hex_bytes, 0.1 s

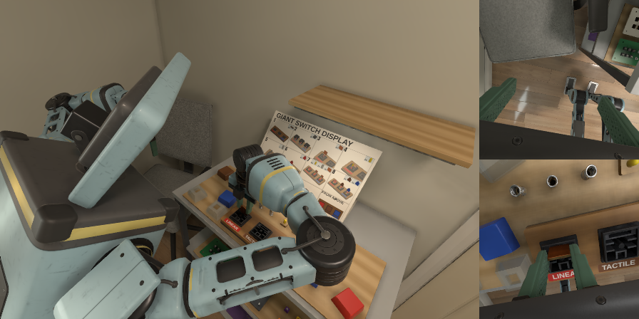R 43 583 504, 0 100 0, 74 0 -67, 29. L -362 536 772, 0 100 0, 74 0 -67, 110. Base. Camera 658, 3 60 80, 100 -5 0

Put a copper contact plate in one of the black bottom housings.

7FF7FF81D800800800C2B800800800800800800000800800800
